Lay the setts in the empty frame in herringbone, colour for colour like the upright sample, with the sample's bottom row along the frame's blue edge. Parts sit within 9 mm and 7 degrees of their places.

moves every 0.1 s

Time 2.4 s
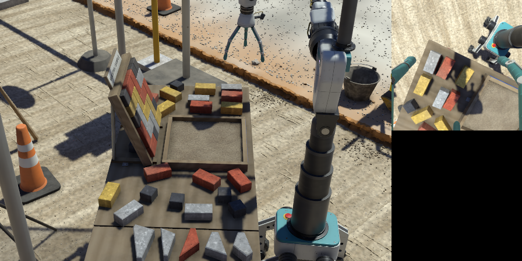C535 R561789817500600500489500401175t500404700i583548700m417548700e634711866

R501499498
R501499499
R500499500
R499498503499499501500
R497498507499498502500e508511504
R495498511498497502500e511514506
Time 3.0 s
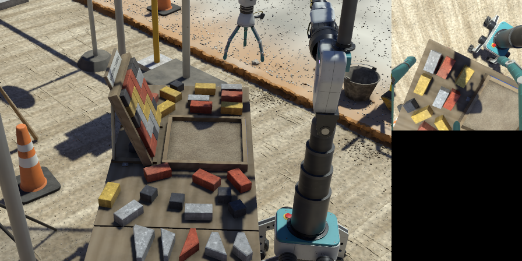C535 R560789818500600499490499401175t500404700i583548700m417548700e635712866

R493498515497497503500e513516506
R492498518496496503500e513520507
R491499521496494504500e515524508
R490500524495493504500e514527508
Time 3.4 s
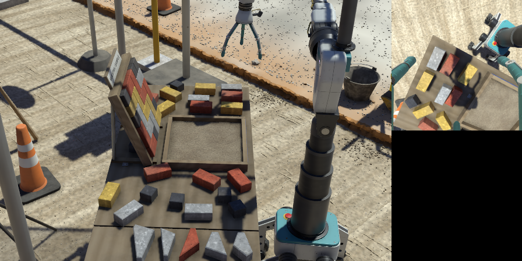C535 R557789823497600495495495400175t500404700i583548700m417548700e639716868

R489502526495492505500e514530508
R488504527494490505500e512533508
R487506528494489506500e511537508
R486509528493487507500e509542508
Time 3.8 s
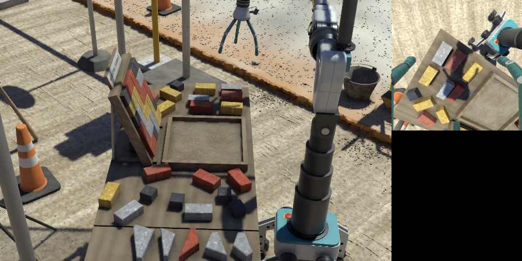C535 R553790832492599487505488401175t500404700i583548700m417548700e642725870

R484512527493485508500
R482515525493483508500e501545506
R479519521494481508500e493545504
R476521517494479509500e488544503
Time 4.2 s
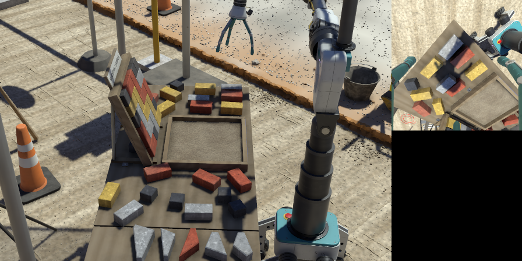C535 R547795840487596476525480405175t500404700i583548700m417548700e643740872

R473523513495477509500
R470524508495475510500e476539499
R466525502496473511500e471532497
R463525498497471511500e469519496
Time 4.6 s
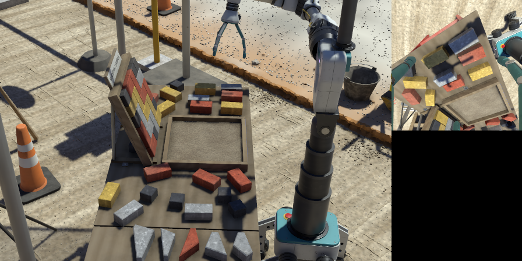C535 R537803843485593466551478417175t500404700i583548700m417548700e636755872

R461524492498469512500e461523494
R458521488499468512500e457521492
R456518484501467513500e452517490
R455514482503466513500e450510488
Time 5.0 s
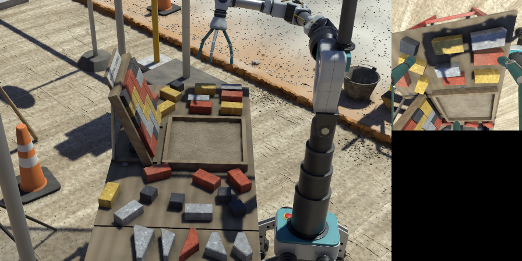C535 R524811840486590458579485441175t500404700i583548700m417548700e622762870

R455512481505464513500e448504486
R455510483507463513500e447498484
R456509488509461513500e446494482
R458508494511461512500e450488481
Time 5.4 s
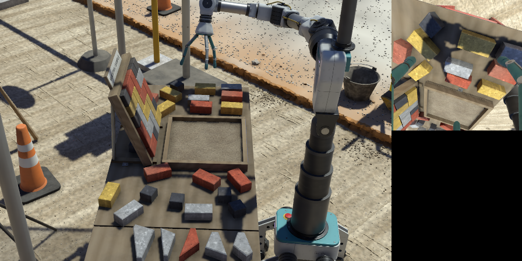C535 R509815835491591459598500478175t500404700i583548700m417548700e604763865

R462506500513462511500e454484481
R466505506514464510500e459480482
R471502511515466509500e465481483
R475500516515467507500e467482482
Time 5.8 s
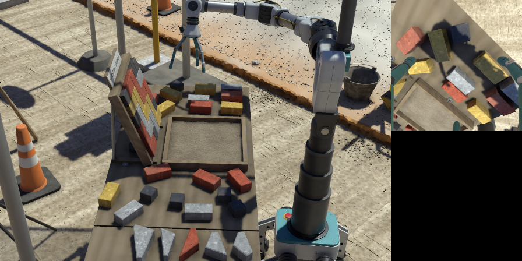C535 R498818837496595469597511521175t500404700i583548700m417548700e590757859

R478497518514469506500e471481483
R481494520514472504500e473482483
R483492520513475503500e476481484
R486490520512477502500e479482485
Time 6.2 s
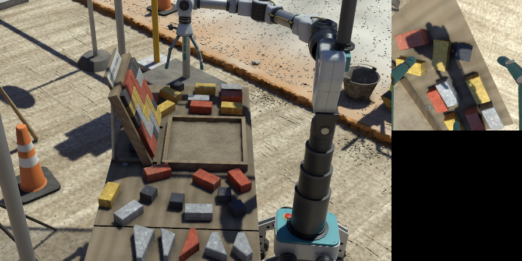C535 R490817845499599483584510553175t500404700i583548700m417548700e581751853

R488489519511479502500e482484487
R491488518510482501500e487484489
R493488515509485501500
R495489513507488500500
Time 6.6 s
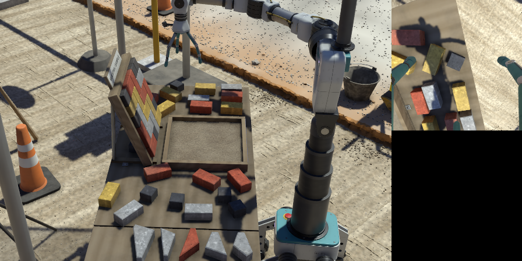C535 R487815851500600493572505569175t500404700i583548700m417548700e577745850

R495490509506491500500
R497493507504494500500
R499495503503496500500
hold
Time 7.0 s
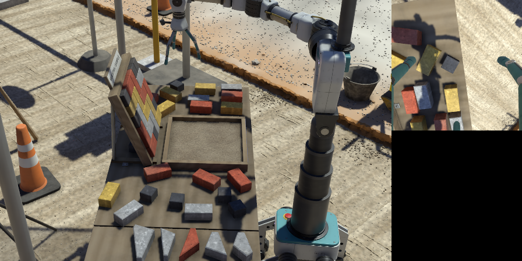C535 R485812855500600499564500577175t500404700i583548700m417548700e575743848

hold
hold
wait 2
R502497498
R503497497
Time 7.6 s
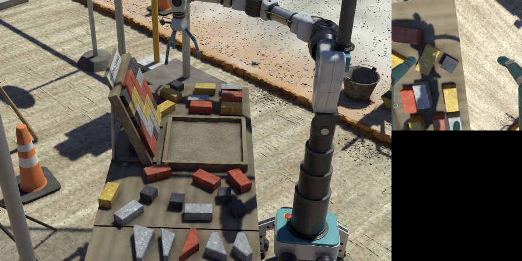C535 R485812855500600500564500577175t500404700i583548700m417548700e575743848

hold
hold
hold
hold
Rt500503499i496498500m504498500
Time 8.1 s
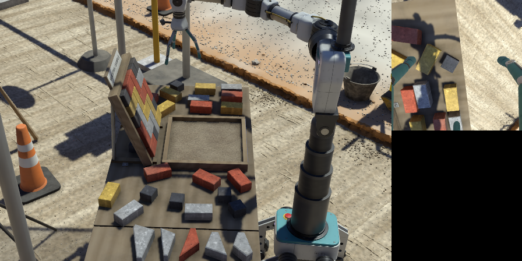C535 R485812855500600500564500577175t500404700i583548700m417548700e575743848

Rt500505500i481489506m519489506
Rt500507501i481489506m519489506
Rt500509501i481489504m519489504
Rt500509501i481489503m519489503
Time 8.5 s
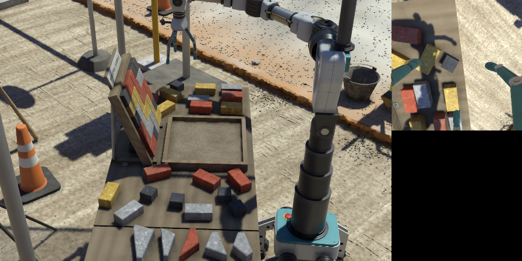C535 R486812855500600500564500577136t500415700i559534706m441534706e575743848

Rt500508500i481489502m519489502
Rt500508500i481489501m519489501
Rt500508500i481489500m519489500
Rt500509500i481489499m519489499
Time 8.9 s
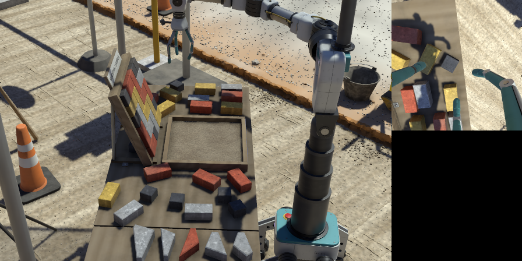C535 R486812855500600500564500577089t500426700i534520707m466520707e575743848

Rt500509500i485491498m515491498
Rt500508499i490494497m510494497
Ri494496497m506496497
Ri494497497m506497497
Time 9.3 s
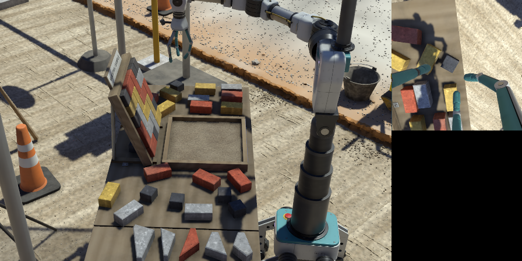C535 R486812855500600500564500577060t500435700i520511703m480511703e575743848

Ri494497497m506497497
R502505498i494497496m506497496
R501518498
R501536499i499499499m501499499
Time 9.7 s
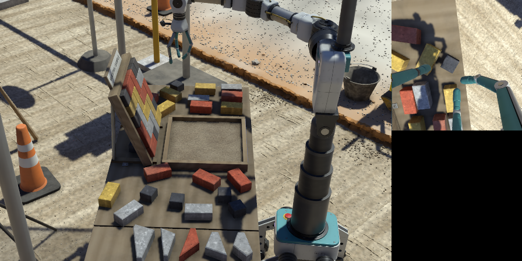C535 R486815855500600500564500577050t500435699i513508699m487508699e575743848

R501550499500500501500
R501555499
R502552498
R502539498
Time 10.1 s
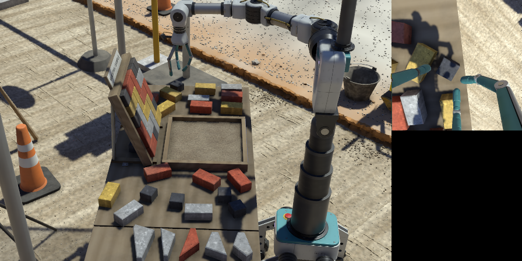C535 R485832855500600500564500577051t500435699i514508700m486508700e575751848

R501522498
hold
hold
hold
R503510498
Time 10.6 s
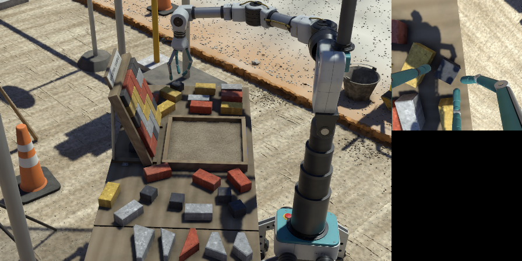C535 R485836855500600500564500577051t500435699i514508700m486508700e575754848

R504522498
R504531498
R502532499
R502527498
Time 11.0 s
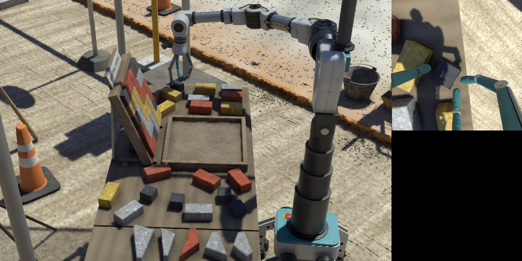C535 R486845855500600500564500577051t500435699i514508700m486508700e575758847

R501521498500500500500
R502512499
R501505499
hold
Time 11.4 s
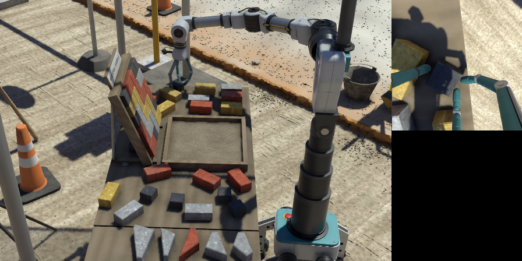C535 R486851855500600500564500577051t500435699i514508700m486508700e574760846

hold
hold
Rt500513500i489494498m511494498
Rt500521500i487493497m513493497
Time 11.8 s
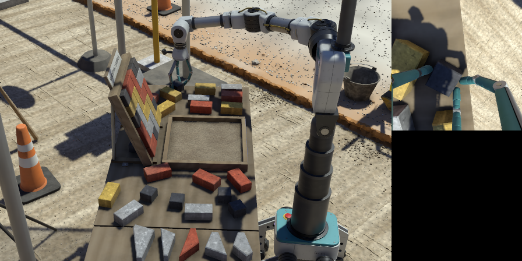C535 R486851855500600500564500577037t500443700i507504699m493504699e574760846

Rt500519500
Rt500520498i492494496m509494496
Rt500521498i488489493m513489493
Ri486486492m513485492
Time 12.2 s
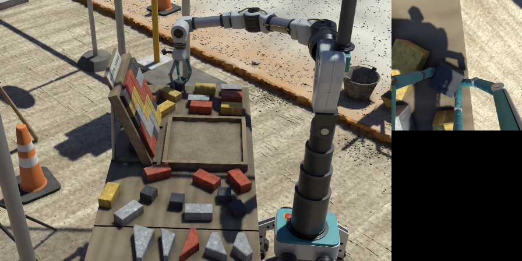C535 R486851855500600500564500577032t500448699i505506698m496506698e574760846

Ri488483492m512483492
Ri489481492m511481492
Ri490480492m510479492
hold
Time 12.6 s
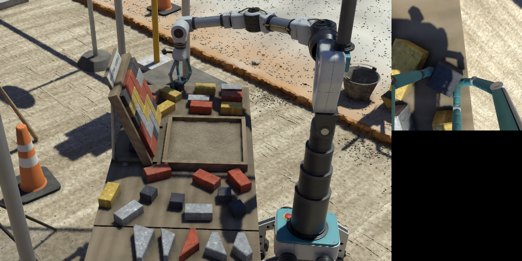C535 R486851855500600500564500577031t500445700i505502698m495502698e574760846

hold
hold
R501487498
R501473498500499500500
R501454495500497500500
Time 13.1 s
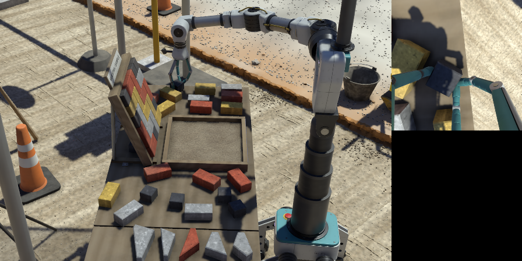C535 R486849855500600500563500577031t500444700i505501698m495501698e575759847

R501442489500493501500
R501446473500481501500
R499459456500469501500
R498477443500460501500
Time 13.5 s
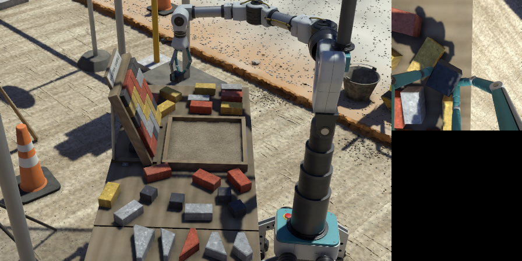C535 R486832848499600500549501587031t500444700i505501698m495501698e576752849

R497488438501457501500e492495493
R498494437501455502500e490498492
R498496437501455502500e489499490
R497497437501455502500e487500488
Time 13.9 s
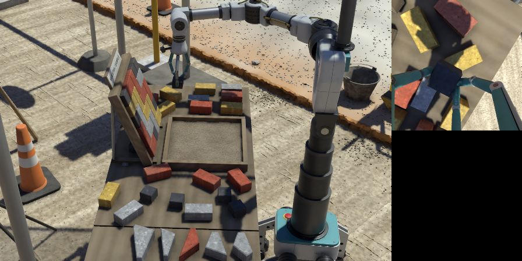C535 R485830831498600501508500600031t500444700i505501698m495501698e574751847

R497497437501455501500
R497497437501455501500
R498496437501455501500
R498496437501455502500
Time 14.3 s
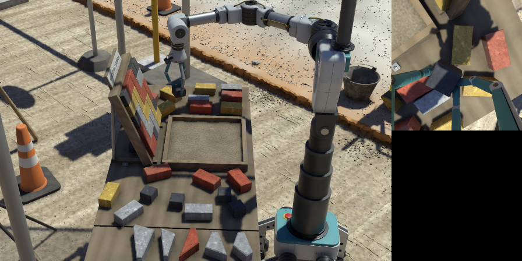C535 R483830808496600500453498588031t500444700i505501698m495501698e569750842

R498496437501455502500
R497497437502455502500
R497497437502456502500
R497497437503456502500
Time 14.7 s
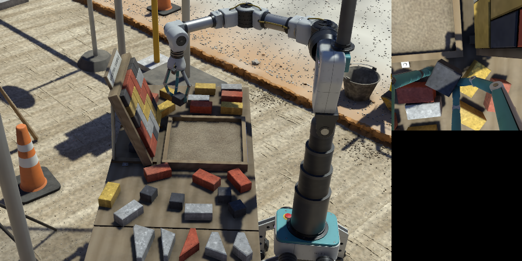C535 R482829788494600500416495554031t500444700i505501698m495501698e562750834

R498497439503457502500
R499497446503462501500
R499498456502469501500
R500498472501480500500
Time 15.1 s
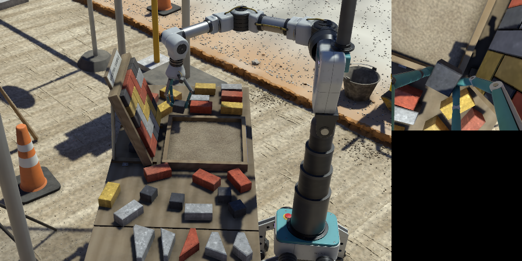C535 R481829770492600500401492512031t500444700i505501698m495501698e556750825

R500498486
hold
hold
hold
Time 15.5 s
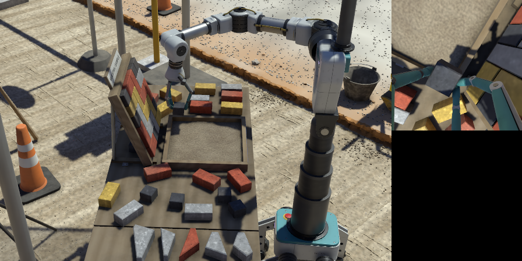C535 R480829767492600500400492503031t500444700i505501698m495501698e555750823

hold
hold
hold
R501498500501500500500
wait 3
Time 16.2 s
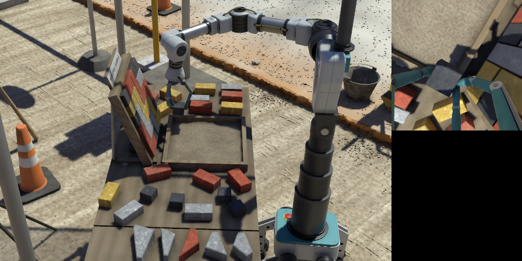C535 R480829767492600500400492503031t500444700i505501698m495501698e555750823

R502512499500500501500
R503525499500500502500
R503534500
R501532501
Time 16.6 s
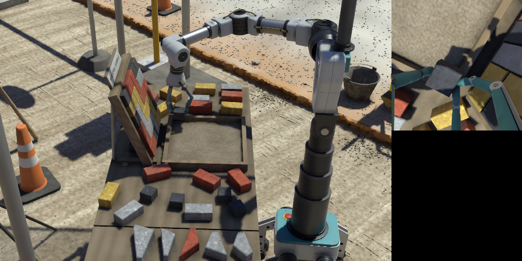C535 R480837767490600500401490503031t500444700i505501698m495501698e556753824

R498527503
R496522504
R497516503
R499510501
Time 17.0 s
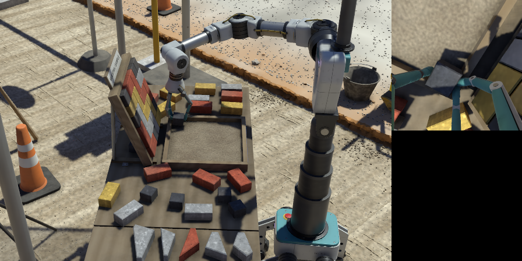C535 R479845769490600500401490503031t500444700i505501698m495501698e556758823

hold
R502501499
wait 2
R501498499
hold
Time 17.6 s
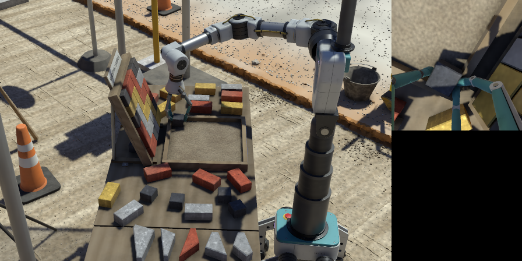C535 R479846769490600500401490503031t500444700i505501698m495501698e556758823

Rt500484499i509505499m491505499
Rt500480498i507504498m493504498
Rt500479498i507505498m493505498
R501499499t500496500i506505501m494505501
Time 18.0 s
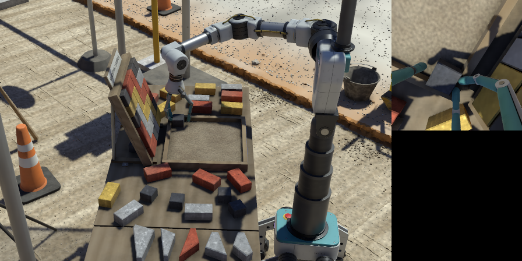C535 R479845769490600500401490503054t500424698i512505695m489505695e556758823

Rt500508501i503503503m497503503
Rt500511501i500501503m499501503
Rt500507501i498500502m501500502
hold
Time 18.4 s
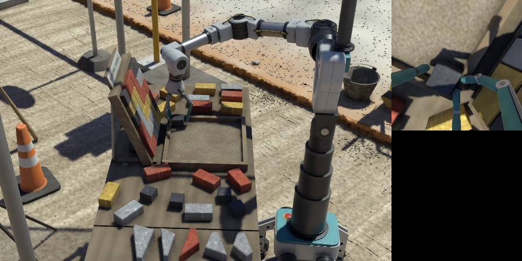C535 R479845769490600500401490503052t500434699i514508699m486508699e556758823

Rm501500501
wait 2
R498498499m501500500
R495497499
R494496499m501500500
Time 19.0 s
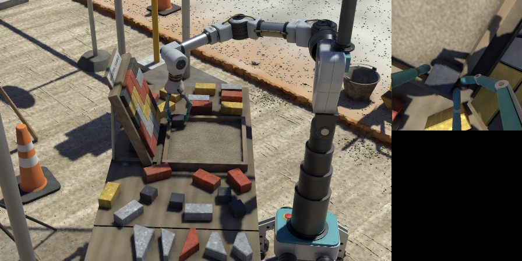C535 R478845769490600500401490503051t500435700i513508699m487508700e555758822

R495493499
R497483499
R501472497500502500500t500502500m499500500
R513469487499511499500t500503500
